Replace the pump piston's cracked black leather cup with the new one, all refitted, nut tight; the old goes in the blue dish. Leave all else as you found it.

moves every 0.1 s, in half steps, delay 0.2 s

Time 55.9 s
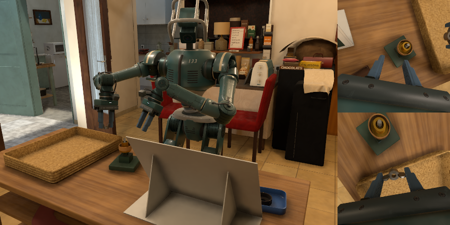C517 R423611563497597477445479419051e402570647 L468605544456585472445500584044e557590552

R549496468515468503500 L598500468500490498500
R548494466515468503500 L596500471500490498500
R548494466515468501500 L590500472502490498500
R548494466515468501500 L580500474502492498500
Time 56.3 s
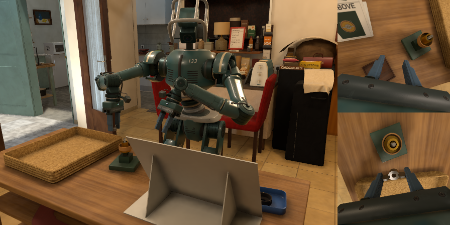C517 R434611556500599487468488406051e409568633 L489604537459586469439500579044e577591551

R545500469513470504500 L559500480502494498500
R540508474511472504500 L540498486
R521524484506484501500 L519500494500498500500
R507530493
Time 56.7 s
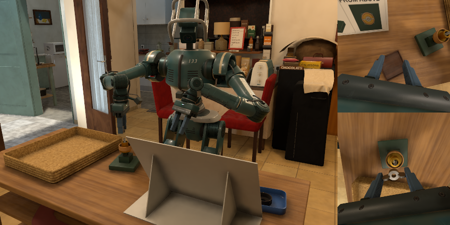C517 R445610548500600498492498400051e419565620 L505604532462587467434500576044e593589553

R500520500
hold
hold
R500500500
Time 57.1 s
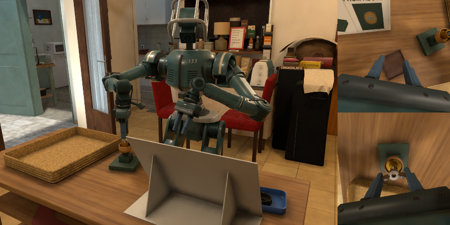C517 R446615547500600500496500400051e423567617 L507604532462586467434500575044e596589553

R498502500
R498506500
R498508498
R500510498
R500510500
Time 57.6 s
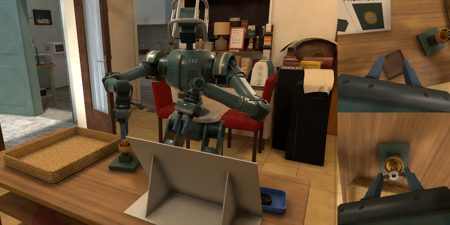C517 R446616547500600500496500400051e422567617 L507604532462587467434500575044e596589553

R500510500
R500510498
R500510498
R500510500
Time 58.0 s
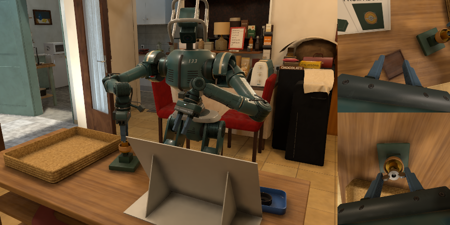C517 R446618547500600500496500400051e423568617 L507604532462587467434500575044e596589553

hold
hold
R500500500
hold
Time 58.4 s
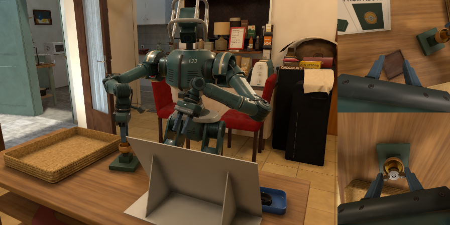C517 R446619547500600500496500400051e423568617 L507604532462586467434500575044e596589553

hold
hold
R500500498500500500515
hold
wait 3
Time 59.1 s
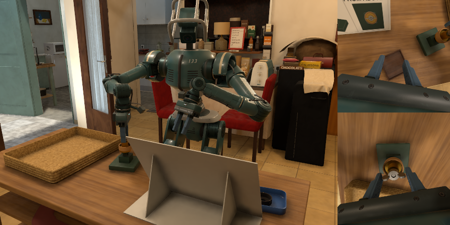C517 R446619547500600500496500400060e423568617 L507604532462587467434500575044e596589553

hold
R498500500
R472500504
R442498507
R450498536
R483500569500504500500
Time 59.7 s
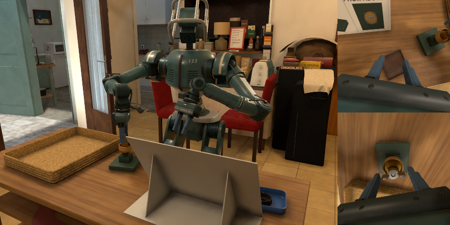C517 R444619547500600500496500400066e422568618 L507604532462586467434500575044e596589553

R516502572500506500500
R542502555500506500500
R555502528502506500500
R557502509502506500500
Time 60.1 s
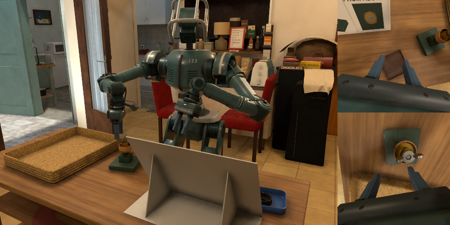C517 R439619559500600499493499400066e413570628 L507604532462586467434500575044e596589553

R552502485502504500500
R544500467500504500500
R523500453500504500500
R500500447500506498500
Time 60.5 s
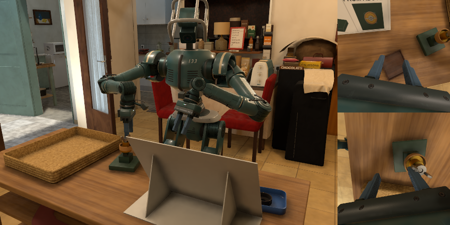C517 R450619561499600500489500401066e415571626 L506604532462587467434500575044e596589553

R473500456500506498500
R451500471498506500500
R450500496498506500500
R453500520498506500500
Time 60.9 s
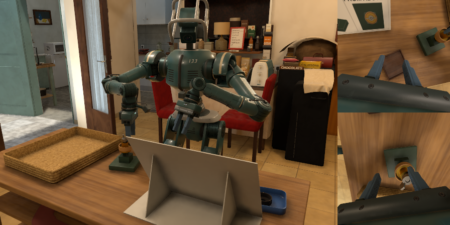C517 R451619551500600501485501401065e421570619 L507604532462586467434500575044e596589553

R467500539498506500500
R490500551500506500500
R516502550500506500500
R536502538502506502500
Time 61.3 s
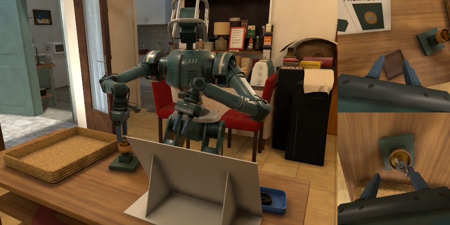C517 R442619554500600499481499402066e416569624 L507604532462587467434500575044e596589553

R551502518502506500500
R556500495502504500500
R545500471500504500500
R531500453500504500500
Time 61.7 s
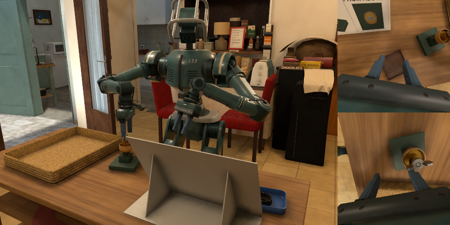C517 R448619562500600500476500403066e414571627 L507604532462587467434500575044e596589553

R504500448500506500500
R480500451
R457498468498504500500
R447498488498506500500
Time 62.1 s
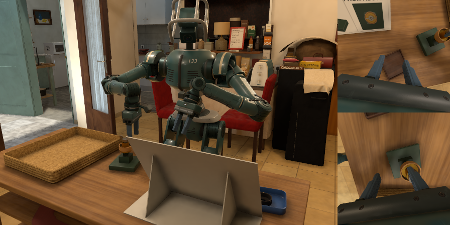C517 R454620554500600501472501404064e421570619 L507604532462587467434500575044e596589553

R452500514498506500500
R462502536498508500500
R483502548500508500500
R508502551500506500500
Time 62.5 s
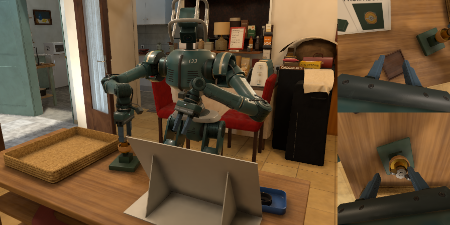C517 R445620551500600500469500405066e419569620 L507604532462586467434500575044e596589553

R533502540500504500500
R550502525502504500500e506516499
R555500499502506500500
R552500475500506500500
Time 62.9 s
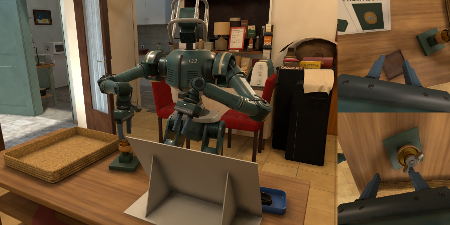C517 R446620561500600499464499407067e414571628 L506604532462587467434500575044e596589553

R534500456500504500500
R512500447500504500500
R486500452500504498500
R462498461498506498500
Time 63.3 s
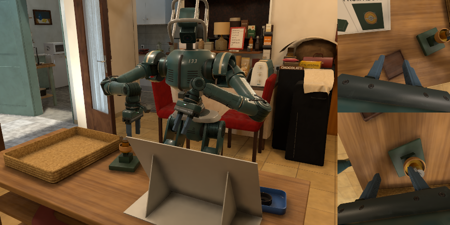C517 R455620557499600500459500409065e420572621 L507604532462587467434500575044e596589553

R452500485498506500500
R449500508498506500500
R459500531500506500500
R477502547500506502500
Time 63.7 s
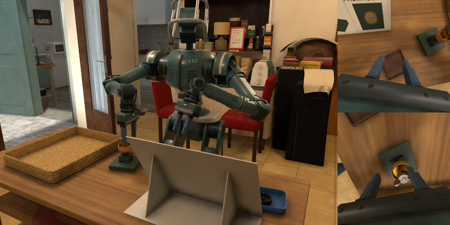C517 R450620549500600500456500410066e422571618 L507604532462587467434500575044e596589553

R504502550500506502500
R527502544500506500500
R546500525500506500500
R556500507500506500500
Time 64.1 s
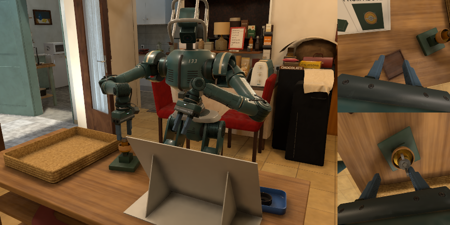C517 R445620558500600500452499412067e415572626 L506604532462587467434500575044e596589553

R553500481502504500500
R539500460502504498500
R518500449500504498500
R492500449498504500500
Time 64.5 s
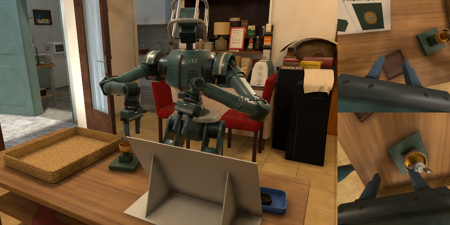C517 R454620559499600500447500415066e418573623 L507604532462587467434500575044e596589553

R467500460498504500500
R452498475498506500500
R449500500500506500500
R454500524500506500500
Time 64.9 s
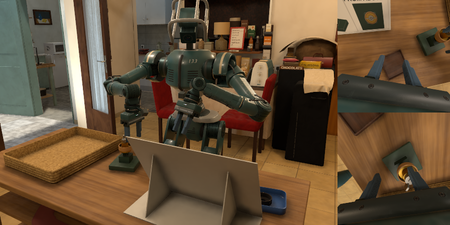C517 R454620550500600500445500417065e424571617 L507604532462586467434500575044e596589553

R468500525
hold
hold
hold
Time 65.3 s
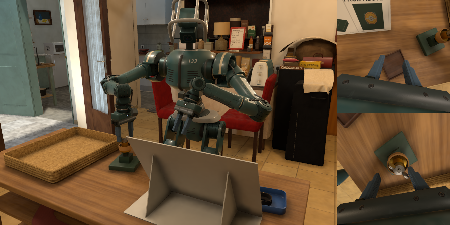C517 R445620552500600500441500419066e419571621 L507604532462586467434500575044e596589553

R502502491500500500466
R504502481
R505500475
R504500477
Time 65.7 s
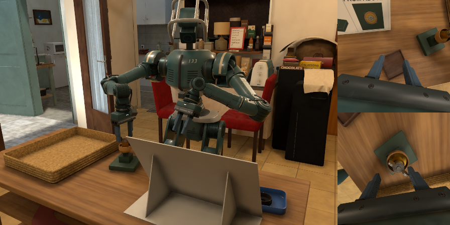C517 R445620552500600500441500419065e420571621 L507604532462587467434500575044e596589553

R501500485
hold
hold
hold
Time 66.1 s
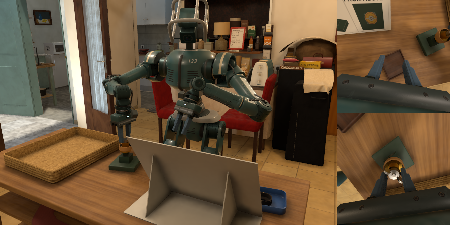C517 R446621547500600500442500419032e423570617 L507604532462587467434500575044e596589553

R500500500498528500500
R500500500498556500500
R500500500500564500500
R500500498500564500500
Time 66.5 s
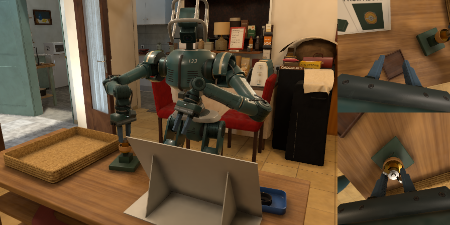C517 R446621547500600500430500428032e423570617 L507604532462587467434500575044e596589553

R502500498498564500500
R502500500498566500500e504514501
R500500500498566500500
R500500500500566500500
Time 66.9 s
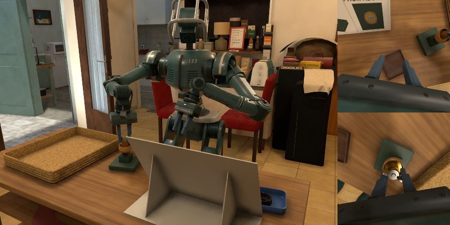C517 R446621547500600500405500470032e424571617 L507604532462587467434500575044e596589553

R500500500500564498500
R500500500498564498500
R500500500498564500500
R500498498500566500500
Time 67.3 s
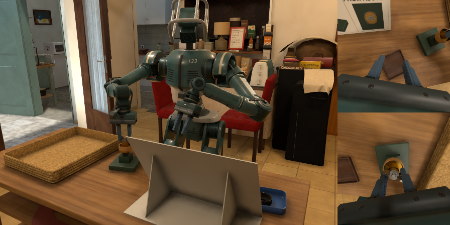C517 R446621547500600500402500519032e424574617 L507604532462587467434500575044e596589553

R500498498500566500500
R500500500498566500500
R500500500498564500500
R500500500500564500500
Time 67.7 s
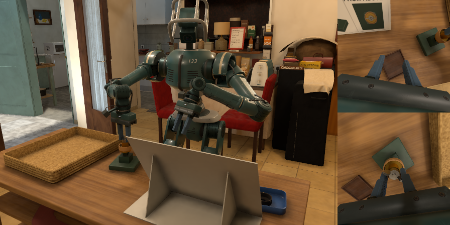C517 R446620547500600500423500563032e425575617 L507604532462587467434500575044e596589553

R500500500500564500500
R500500500498564500500
R500500500498564500500
R500500500500566500500
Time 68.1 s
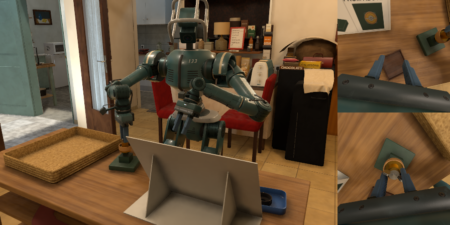C517 R446620547500600500462500592033e426577617 L507604532462587467434500575044e596589553

R500500500500566500500e510514498
R502500500500564500500
R502500500498550500500
R500500500500478500500
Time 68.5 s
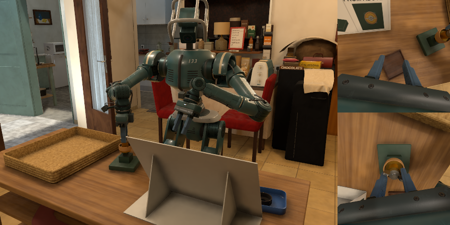C517 R445620547500600500509500600034e427579617 L507604532462587467434500575044e596589553

hold
hold
hold
hold
